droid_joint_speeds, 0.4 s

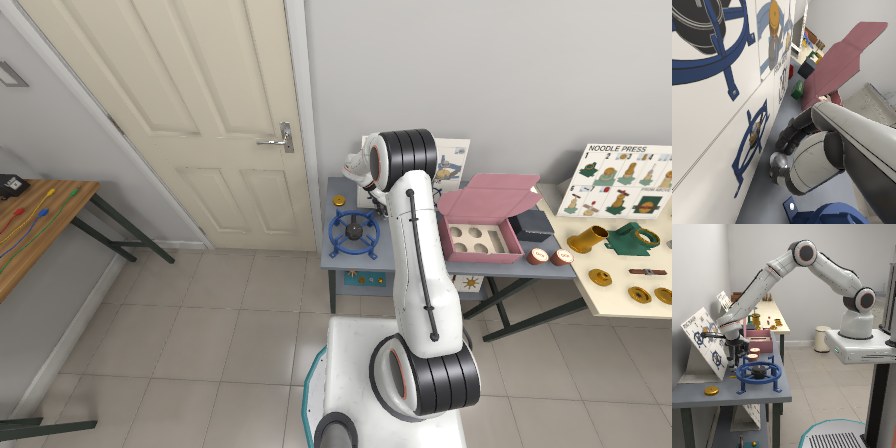R joints -11 51 87 -65 75 113, 662 -28 24, 0 -5 -100, -9 -99 5, 31, tips 22 40 176, 34 92 178, 9 93 178, -14 57 93, -30 55 84. Torso joints 573. Base. Camera 15 160 829, 58 3 -81, 5 -100 0

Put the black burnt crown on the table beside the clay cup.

[-0.02, -0.13, 0.04, 0.01, 0.09, -0.09, 0.77, 0.000, 0.000, 0.000, 0.000, 0.000, 0.000, 0.000, 0.000, 0.000, 0.000, 0.000, 0.000, 0.000, 0.000, 0.000, 0.000, 0.000, 0.000, 0.000]
